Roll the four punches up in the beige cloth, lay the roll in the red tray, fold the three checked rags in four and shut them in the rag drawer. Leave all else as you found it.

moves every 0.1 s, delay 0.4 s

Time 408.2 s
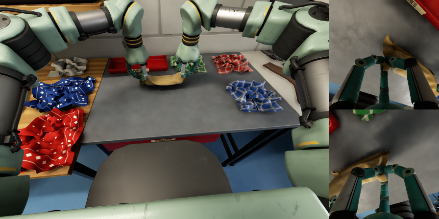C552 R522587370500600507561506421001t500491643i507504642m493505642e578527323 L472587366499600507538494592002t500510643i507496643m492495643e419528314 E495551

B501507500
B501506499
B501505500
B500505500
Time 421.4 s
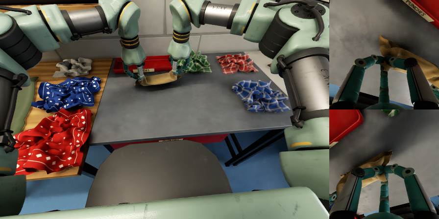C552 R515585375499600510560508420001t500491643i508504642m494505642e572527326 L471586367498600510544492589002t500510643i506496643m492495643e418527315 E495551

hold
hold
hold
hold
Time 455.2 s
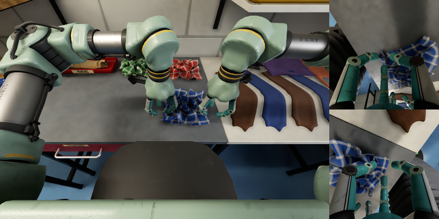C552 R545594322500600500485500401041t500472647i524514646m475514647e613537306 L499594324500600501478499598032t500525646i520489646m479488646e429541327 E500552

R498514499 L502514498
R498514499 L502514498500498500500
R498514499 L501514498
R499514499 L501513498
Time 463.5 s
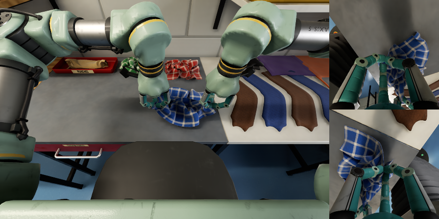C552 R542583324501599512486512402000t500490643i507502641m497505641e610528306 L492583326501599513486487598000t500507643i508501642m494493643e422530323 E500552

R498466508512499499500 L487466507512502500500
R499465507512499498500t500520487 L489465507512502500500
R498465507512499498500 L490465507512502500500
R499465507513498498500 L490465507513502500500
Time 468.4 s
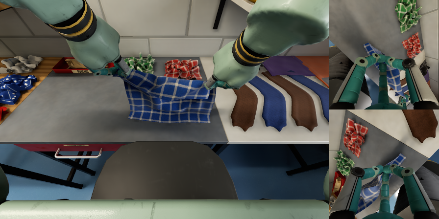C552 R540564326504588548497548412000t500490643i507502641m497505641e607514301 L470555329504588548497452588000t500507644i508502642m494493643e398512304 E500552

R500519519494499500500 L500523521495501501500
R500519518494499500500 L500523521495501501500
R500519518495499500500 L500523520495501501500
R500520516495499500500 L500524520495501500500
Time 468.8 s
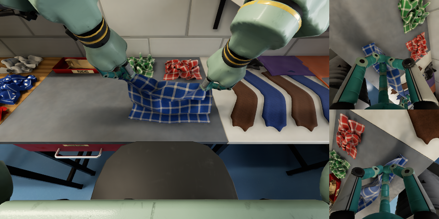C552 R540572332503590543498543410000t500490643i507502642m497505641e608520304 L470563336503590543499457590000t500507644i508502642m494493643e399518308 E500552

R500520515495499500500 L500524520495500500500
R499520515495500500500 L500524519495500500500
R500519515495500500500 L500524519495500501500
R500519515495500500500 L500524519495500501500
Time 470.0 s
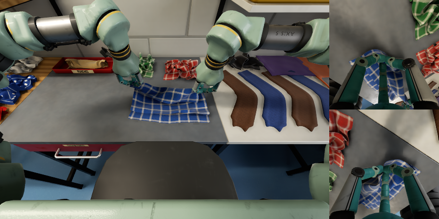C552 R540592348502597524499525403000t500490643i507502642m497505641e605534311 L470588356502597525501475597000t500507643i508502642m494493643e403535317 E500552

R500512508497500501500t500521486 L500516512
R500506504
hold
hold
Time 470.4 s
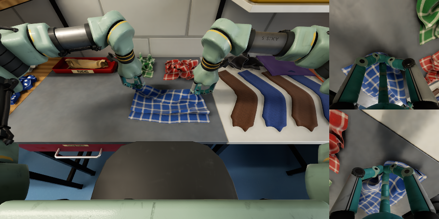C552 R540598353501598519499519402000t500491644i507502642m497506641e603538313 L470597362502598519501481598000t500507643i508502642m494493643e406540319 E500552

R500499499
hold
hold
L500499499
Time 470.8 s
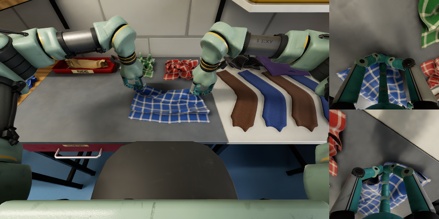C552 R540600354501598517499517402000t500491644i507502642m497506641e603540314 L470599363502598518501482598000t500507643i508502642m494493643e407541320 E500552

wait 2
R500499507504500499500 L500500506504500500500
R500500515509500499500 L500502514507500500500
R500501521513500499500 L500504519510500500500
R500502523514500499500 L500504521512500500500
R500502523514500499500 L500504521513500500500
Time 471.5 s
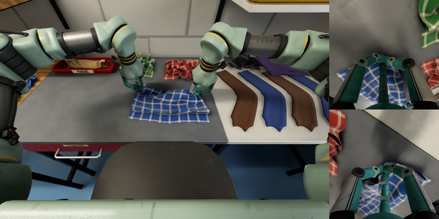C552 R540600354501598518499518402000t500491644i507502642m497506641e603540314 L470599364502598518501482598000t500507643i508502642m494493643e407541320 E500552

R500501522514500499500 L500503521512500499500
R500500515510500499500 L500502515509500499500
Re498499501
hold
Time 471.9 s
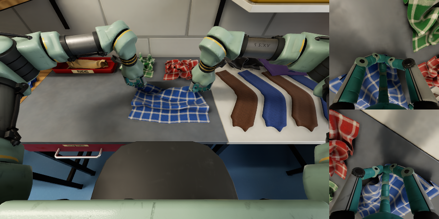C552 R540601362502595532499532405000t500491644i507501642m497506641e602541314 L470601371502595530501470595000t500507643i508502642m494493643e407543320 E500552

hold
hold
hold
R500499499501501500500 Li474511479
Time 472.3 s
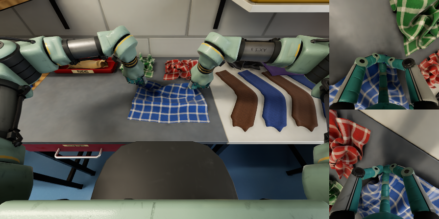C552 R540601367503592540500540408000t500490644i507501642m497506641e602541315 L470602375503593537500463593000t500507643i508502642m494493643e407545320 E500552

Rt500516490i480491486m516487487 Lt500485490i479508485m520515484
R500498499t500503498i494499497m502495498 L499498499t500498498i494500497m505506496
R500497499t500492502i507507504m489503504 L498497499t500509502i505491503m492499503
R500496499t500487503i513510505m483506505 L498496499t500515503i511486505m486495504
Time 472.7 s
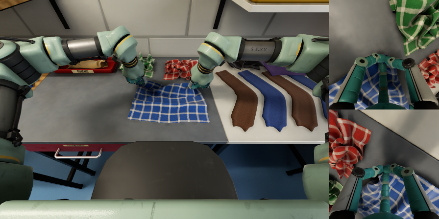C552 R540601367503591540500540408000t500490644i507501642m497506641e602541315 L470601375503593537500463593000t500507643i508502642m495493643e406545320 E500552

R500495499t500489503i512510505m483505505 L498495499500501500500t500512503i509486505m487496504
R501495499t500490501i511507502m487506502 L498494499t500511501i510490502m488494502
R501494499t500496500i505503500m495503501 L498493499t500504500i504497500m495497500
R502491497t500496500i504502500m497503500 L497490497499500500500t500504500i504498500m496497500
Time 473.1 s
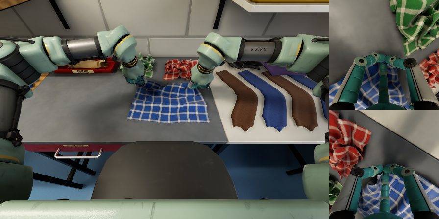C552 R540601367504591541499541409012t500484645i511506644m490507644e602540315 L470601375503593537500463593012t500515645i513495644m489493645e406545320 E500552

R503486494499500500500t500497500i503502500m498502500 L496486494t500503500i503499500m497498500
R505479487497500500500 L494479487497500501500i503499500
R507473480495500500500i502501500m498501500 L493474480495500501500t500502500
R508475475493500501500t500499500 L494475475493500501500
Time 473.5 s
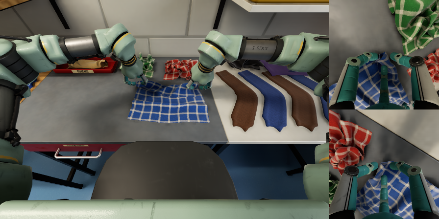C552 R540600366504591541499541409034t500475647i521512646m478512647e602540314 L469599375503593537501463593033t500525646i521487647m479488646e406544320 E500552

R509480473492501501500 L496481472492499500500
R509488472491502501500 L497488471492499500500
R508492472490504501500 L497492470491498500500
R507495471488506502500 L497495468490498500500
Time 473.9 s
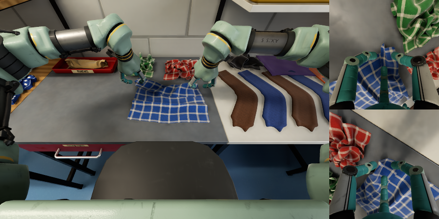C552 R542592361503593537499537407039t500472646i524514647m476514647e605535311 L467592370502594533501467594039t500528647i524486647m476486647e404538318 E500552

R506496470487508503500 L498496466488497500500
R506497468485509503500 L498497463487496500500
R505497469485510503500 L498497464487495501500
R504498477489507502500 L498498473
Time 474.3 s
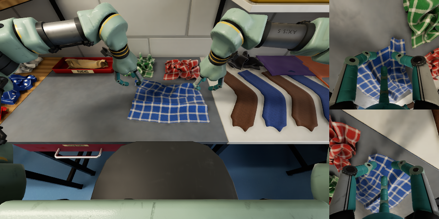C552 R545590352503596526495527404040t500472647i524514647m476514647e608533309 L466590360502597524499476597039t500528647i524486647m476486647e402536316 E500552

L498498485495498500500
L499499494
R500499498499501500500
hold
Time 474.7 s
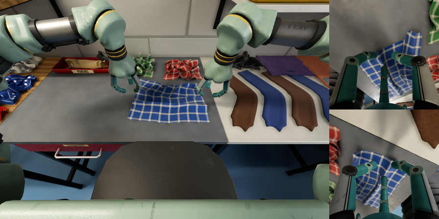C552 R547589342501599511484511402040t500472647i524514647m476514647e610533307 L465589349500599511495489599039t500528647i524486647m476486647e401535315 E500552

hold
R498503490499502500500i501500500 L502503488498498500500i501500500m499499500
R496507482497505501500t500499500i501501500m499500500 L504507478497496500500t500501500i501499500
R495510476496507501500 L505510471495494500500
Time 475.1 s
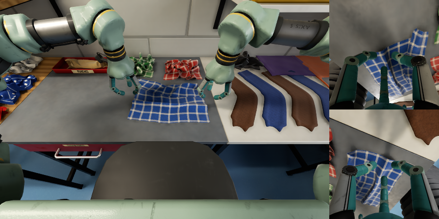C552 R547589341501600509483509402040t500472647i524514647m476514647e610533307 L465589348501600509494491599039t500528647i524486647m476486647e400535315 E500552

R495511475496507501500t500499500i501501500 L505511470495494500500t500501500i501499500
R496512477496506501500 L504512471496494500500m499500500
R496512479496506501500t500499500m499501500 L504512473496494500500t500501500i501500500
R497512481496505501500i501500500 L504512477497495500500i501500500
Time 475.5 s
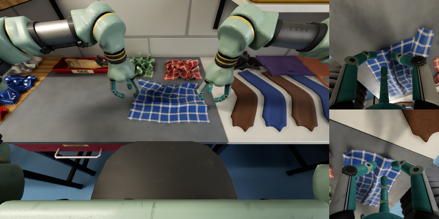C552 R546591337501600506479506403041t500471647i525514647m475514647e611535307 L466591342500600506491494599041t500529647i525486647m475486647e400536315 E500552

R497512484497504500500 L504512481497496500500
R498512487 L503512485
R498512490499502500500 L502512488
R498511492 L502512490
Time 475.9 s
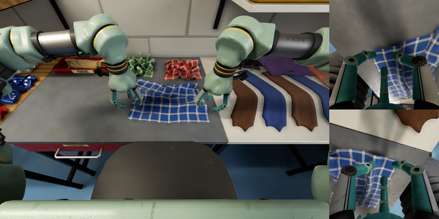C552 R544595330500600502472502404043t500470647i525515647m475515647e611538308 L467595334500600502484499599043t500530647i525485647m475486647e399540316 E500552

R499511493 L501512492
R499512495 L501511494
R499512496 L501512495
R499512497 L501512496
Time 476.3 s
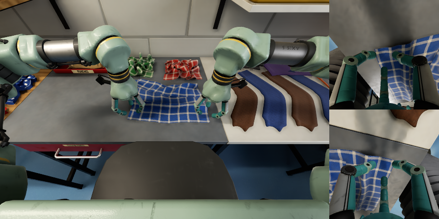C552 R544600326500600500469500405044t500470647i526515647m474515647e611541308 L468600330500600500482500598043t500530647i526485647m474486647e400543316 E500552

R499511497 L501511497
R500508498 L500508498
hold
hold
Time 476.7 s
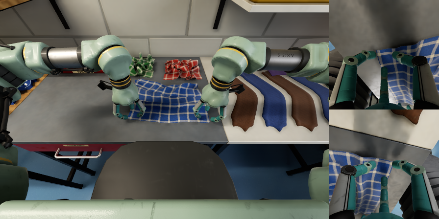C552 R543604325500600500469500405044t500470647i526515647m474515647e612544309 L469604328500600500482500598043t500530647i526485647m474486647e400546317 E500552

hold
Lm500499500
R499500499 L500501499
R499502499 L500502499
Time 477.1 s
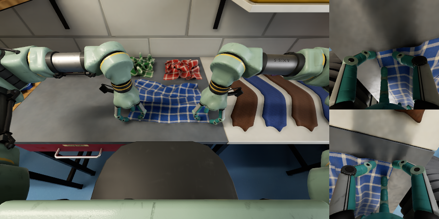C552 R543606325500600500469500405044t500470647i526515647m474515647e612546309 L469606328500600500482500598043t500530647i526485647m474486647e399547317 E500552

R500503499
R500503499 L500502499m499499500
L500503499
hold
Rm499500501 Lm499499501
Ri499500500 L500503499t500498500i498501500m501500501
R500503499t500506498i491495497m508496498 Lt500494498i491505497m508504498
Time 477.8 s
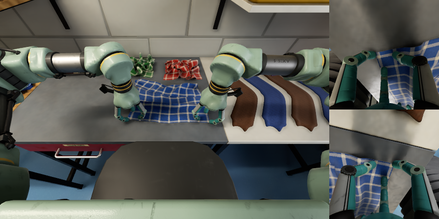C552 R543606325500600500469500405043t500470646i526515647m475515646e612546309 L469606328500600500482500598043t500530646i526485647m474485646e400548317 E500552

Rt500513496i483490493m516491494 Lt500486495i482510492m517509493
Rt500517493i479488489m521488490 Lt500483493i478513489m521512490
Rt500516494i481489490m521488489 Lt500485494i482511490m519511490
Rt500510497i490494496m511493495 L500500498t500492498i491505497m509506497
R500500499t500501502i500500503m500500503 L500500498t500499502i499500502m501500502
R500501499t500499502i503502504m497502504 L500502499t500503503i501498503m499497503
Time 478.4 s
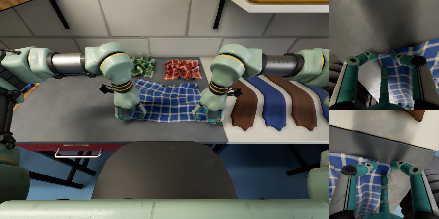C552 R543607325500600500469500405023t500479644i515509643m483510643e612546309 L469607328500600500482500598021t500520643i514492642m484491642e400548317 E500552

R500502499t500499502i504502504m496502504 L500504500t500503503i502498503m498497503
R500503499t500500502i502502503m498501503 L500505499t500503503i502498503m497497503
Rt500499503i502501503m498501503 L500504499t500504504i503498503m496497503
Rt500498503i502501503m497502503 Lt500505504m496497503
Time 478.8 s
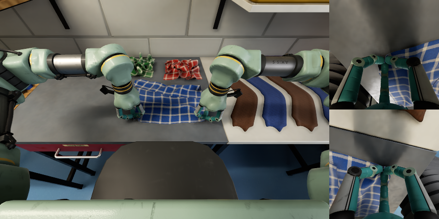C552 R543607325500600500469500405002t500487642i506503640m494504640e612546309 L469607328500600500482500598004t500511641i508496641m491497641e400548317 E500552

Rt500498502i502501502 L500504499i504497502m495497503
R500503499t500495503i504502502m495503503 L500504499t500507504i505497503m494496504
Rt500491503i508505502m491505503 L500503499t500511504i508495503m492495504
Rt500488503i511506502m488506503 Lt500512504i510494503m490494504
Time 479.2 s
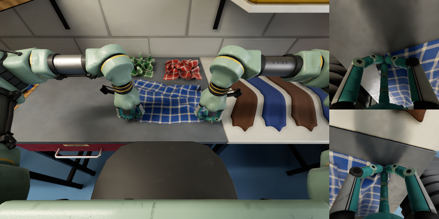C552 R543607325500600501469501405005t500489643i509506644m492505643e612546309 L469607328500600501482499598005t500511642i509495643m490495642e400548317 E500552

Rt500487503i511506502m488506503 Lt500513504i510494503m489493504
R500503500t500488504i510506503m489506504 Lt500513504i510494503m488492504
R500503500t500489504i508505503m490506504 Lt500514505i510494504m488492505
Rt500490504i507504503m490506504 L499503500t500513505i510494504m488492505
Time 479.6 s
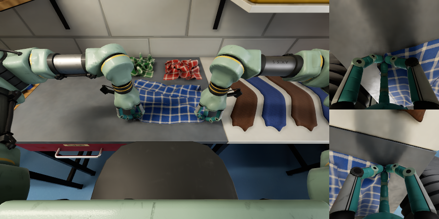C552 R543607325500600500469500405010t500487644i512507644m490507644e612546309 L469607328500600500482500598009t500513643i512494644m489494643e400548318 E500552

R500503499t500494502i504502501m494503502 Lt500509504i506496503m492494504
Rt500504499i493496497m506496498 Lt500499500i495503498m504501499
Rt500513495i482490491m517490492 Lt500491496i486508493m513506494
Rt500521490i474485484m525485485 L499504499t500487494i480512489m518509490
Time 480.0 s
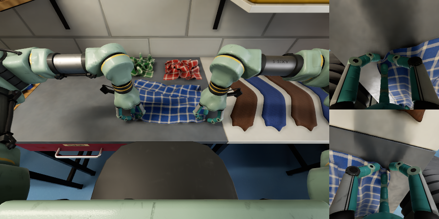C552 R543607326500600501469501405027t500479645i520511646m482510645e612546310 L469607328500600500482500598022t500519644i517490645m484492644e400548318 E500552

Rt500520489i475486483m524486483 L500502498t500486494i481511489m518510489
Rt500513493i481489487m520492487 Lt500487494i483510489m517510489
R500501499t500511495i484490490m517493490 L500501498t500489495i485508491m515508491
Rt500510496i486491492m515495492 L500502499t500492497i487506493m512506494
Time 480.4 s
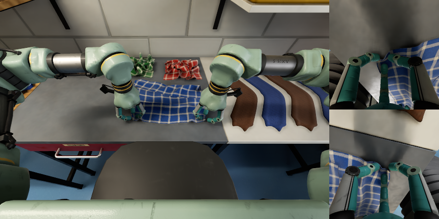C552 R543607326500600500469500405010t500486643i511506642m490505642e612546310 L469607329500600500482500598010t500515642i511494642m490494642e400548318 E500552

R500502499t500509497i488492493m514496493 L500503499t500495499i491504496m508503497
R500503499t500507498i490493495m511497495 Lt500498501i495502499m504501499
Rt500504499i494495497m508499497 L500504499t500500501i498500500m501500500
Rt500501500i497496499m505500499 Lt500502502i499499501m500499501
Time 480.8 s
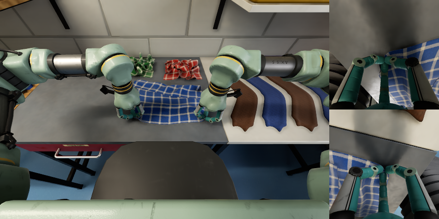C552 R543607325500600500469500405005t500489642i508506641m491502641e612546309 L469607328500600500482500598001t500510641i508497641m494498640e400548317 E500552

Rt500502500m506500499 L500504499i500499501m499498502
R500503499t500504499i493495497m509498497
Rt500507497i490493494m512496494 Lt500501501i497501499m502500500
Rt500515492i481487486m521491486 L500503498t500495498i490505494m509504495
R500503499t500519489i477485482m525489482 Lt500488494i482510488m517509489
Rt500520488i475484480m526488480 Lt500482489i475514479m524513480
Rt500520487i475484479m527488479 Lt500481489i474514479m524513480
Rt500520487 L499504499
hold
